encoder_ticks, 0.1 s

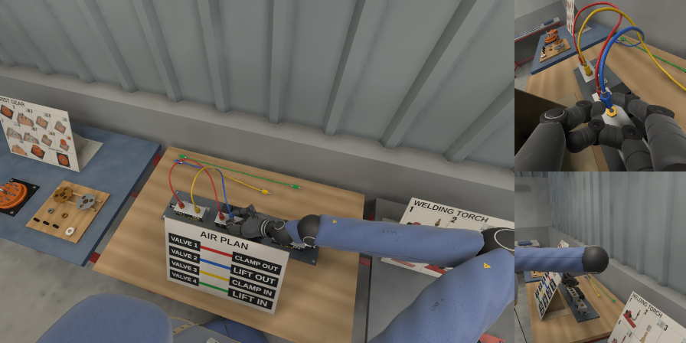R joints 97 41 -120 136 -12 -18 -163, 535 98 118, 15 79 -59, 87 -39 -31, 0, tips 0 -3 168, 15 25 177, -15 -25 119. Torso joints 707. Base. Camera 195 -135 1063, 52 19 -84, 33 -94 -1
3156,2515,681,3599,1911,1845,198,0,0,-3,168,15,25,177,-15,-25,119,707,0,0,2048

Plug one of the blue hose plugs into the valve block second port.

3173,2491,676,3584,1877,1865,179,0,0,15,156,15,3,169,-15,-25,119,707,0,0,2048
